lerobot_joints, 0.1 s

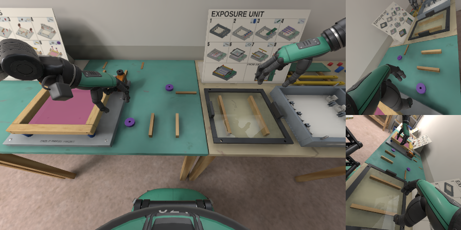R joints 83 77 -66 93 119 -79 -60, 480 -338 159, 0 0 -100, 26 96 0, 63, tips 15 8 124, 24 86 126, 6 86 126, -10 40 66, -21 39 59. L joints 57 80 -49 131 84 -58 5, 419 192 115, -2 -1 -100, -71 71 1, 56, tips 15 -12 124, 24 -83 126, 6 -82 125, -10 -40 66, -21 -39 59. Torso joints 223. Base. Head 0 46. Camera 143 0 442, 58 0 -82, 0 -100 0
{"right_j1.pos": 83.1, "right_j2.pos": 76.8, "right_j3.pos": -66.3, "right_j4.pos": 93.0, "right_j5.pos": 118.8, "right_j6.pos": -79.4, "right_j7.pos": -60.1, "right_grip.pos": 66, "right_thumb_x.pos": 14.9, "right_thumb_y.pos": 7.9, "right_thumb_z.pos": 124.4, "right_index_x.pos": 23.7, "right_index_y.pos": 86.0, "right_index_z.pos": 125.7, "right_middle_x.pos": 6.0, "right_middle_y.pos": 85.7, "right_middle_z.pos": 125.8, "right_ring_x.pos": -10.0, "right_ring_y.pos": 40.0, "right_ring_z.pos": 66.0, "right_little_x.pos": -21.2, "right_little_y.pos": 39.2, "right_little_z.pos": 59.3, "left_j1.pos": 57.5, "left_j2.pos": 79.8, "left_j3.pos": -48.7, "left_j4.pos": 131.4, "left_j5.pos": 83.5, "left_j6.pos": -58.3, "left_j7.pos": 4.5, "left_grip.pos": 58, "left_thumb_x.pos": 14.8, "left_thumb_y.pos": -11.7, "left_thumb_z.pos": 124.1, "left_index_x.pos": 24.0, "left_index_y.pos": -82.7, "left_index_z.pos": 125.6, "left_middle_x.pos": 6.2, "left_middle_y.pos": -82.1, "left_middle_z.pos": 125.4, "left_ring_x.pos": -9.7, "left_ring_y.pos": -40.1, "left_ring_z.pos": 66.0, "left_little_x.pos": -21.2, "left_little_y.pos": -39.4, "left_little_z.pos": 59.3, "t1.pos": 222.6, "forward.pos": 0.0, "left.pos": 0.0, "turn_left.pos": 0.0, "pan.pos": 0.1, "tilt.pos": 46.3}

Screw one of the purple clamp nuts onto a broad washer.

{"right_j1.pos": 83.1, "right_j2.pos": 76.7, "right_j3.pos": -66.3, "right_j4.pos": 93.0, "right_j5.pos": 118.7, "right_j6.pos": -79.4, "right_j7.pos": -60.0, "right_grip.pos": 66, "right_thumb_x.pos": 15.0, "right_thumb_y.pos": 8.3, "right_thumb_z.pos": 124.4, "right_index_x.pos": 23.7, "right_index_y.pos": 86.1, "right_index_z.pos": 125.7, "right_middle_x.pos": 6.0, "right_middle_y.pos": 86.0, "right_middle_z.pos": 126.0, "right_ring_x.pos": -10.0, "right_ring_y.pos": 40.0, "right_ring_z.pos": 66.1, "right_little_x.pos": -20.9, "right_little_y.pos": 39.3, "right_little_z.pos": 59.3, "left_j1.pos": 53.7, "left_j2.pos": 78.4, "left_j3.pos": -51.7, "left_j4.pos": 134.0, "left_j5.pos": 75.7, "left_j6.pos": -54.7, "left_j7.pos": 7.9, "left_grip.pos": 58, "left_thumb_x.pos": 14.8, "left_thumb_y.pos": -11.9, "left_thumb_z.pos": 124.1, "left_index_x.pos": 24.0, "left_index_y.pos": -82.4, "left_index_z.pos": 125.6, "left_middle_x.pos": 6.2, "left_middle_y.pos": -81.9, "left_middle_z.pos": 125.3, "left_ring_x.pos": -9.7, "left_ring_y.pos": -40.1, "left_ring_z.pos": 65.3, "left_little_x.pos": -21.1, "left_little_y.pos": -39.8, "left_little_z.pos": 59.3, "t1.pos": 222.6, "forward.pos": 0.0, "left.pos": 0.1, "turn_left.pos": 0.0, "pan.pos": 0.1, "tilt.pos": 46.2}
